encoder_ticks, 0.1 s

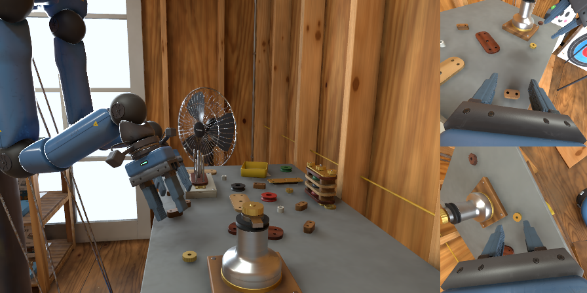R joints 23 -7 126 -6 -92 -92, 428 -393 969, 37 -28 -89, -83 32 -45, 42. L joints -37 0 100 29 -53 144, 437 -166 939, 34 -75 -57, -91 -41 0, 66. Torso joints 747. Base. Camera 444 -1023 1227, 13 97 -20, 99 -13 0
2314,1970,3478,1977,1002,997,42,1623,2045,3191,2382,1450,3686,66,747,0,0,2048

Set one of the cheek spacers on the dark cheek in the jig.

2314,1969,3478,1978,1003,996,42,1605,2046,3146,2373,1502,3692,65,747,0,0,2048
